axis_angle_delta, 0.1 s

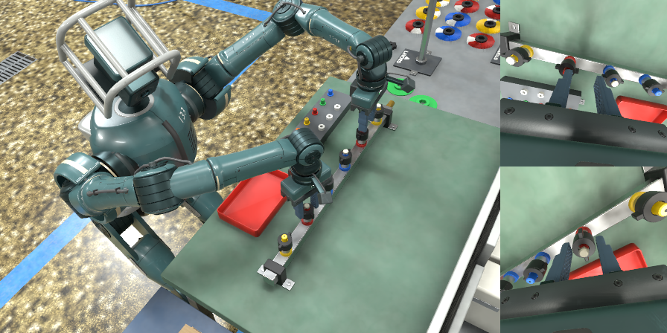R 492 44 104, 0 0 -100, -33 -95 0, 37. L 512 313 168, 0 1 -100, 1 -100 -1, 34. Base. Camera 828 -512 986, -44 50 -74, 82 56 -11

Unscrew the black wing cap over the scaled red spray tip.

right position: 0.1 0.0 0.0; rotation: -0.22 0.21 -0.95 0.4; gripper: 5.0
left position: 0.0 0.0 0.0
base: 0.0 0.0 0.0
